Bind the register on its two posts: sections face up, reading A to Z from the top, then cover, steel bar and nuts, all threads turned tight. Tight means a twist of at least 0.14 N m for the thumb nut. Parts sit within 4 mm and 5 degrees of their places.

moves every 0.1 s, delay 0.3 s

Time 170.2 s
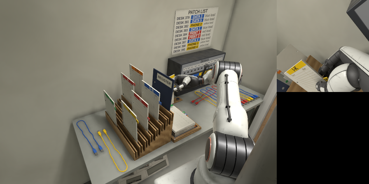C532 R551634475429517432432508573001t521554676i534577678m509577678r486557594l469555584e591576408

R514498489482505484500r500500496
R515502486478506482500r500501496l501501497
R514504486479506482500m499487494r500501496l500501497
R513507485478506481500
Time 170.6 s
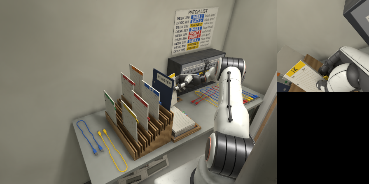C532 R555632474428517433437526573000t521557676i534576678m509577677r486557588l470557579e592572406

R512508484478505480500r500501496l500501497
R510509484478505480500
R509509483478505480500
R509510483478505481500r499502498l500501499
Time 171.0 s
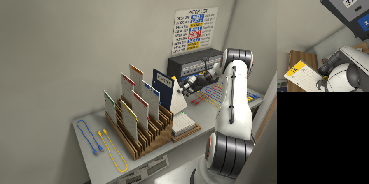C532 R561635468426515435457565563000t521557676i534576678m509577678r486558583l470558575e592561401

R509511483478505481500
R508511483478504481500
R508510483478504481500
R506508486482503485500
